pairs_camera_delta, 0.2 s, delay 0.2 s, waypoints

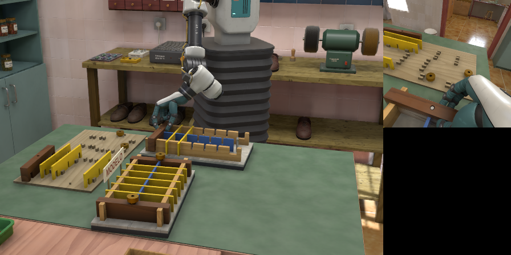R -101 1 1684, -14 98 -12, -95 -11 28, 18, tips 15 31 124, 24 64 125, 6 64 126, -10 38 58, -22 41 51. Base. Camera 640, 0 -94 -34

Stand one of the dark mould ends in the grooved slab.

position x=+0 y=+6 z=+2 grip=-15 thumb thumb_x=+3 thumb_y=+24 thumb_z=-9 index index_x=-2 index_y=-12 index_z=-4 middle middle_x=-1 middle_y=-13 middle_z=-5 ring ring_x=+0 ring_y=+0 ring_z=+0 little little_x=+1 little_y=+0 little_z=+1 | base forward=+0 left=+0 turn_left=+0.0
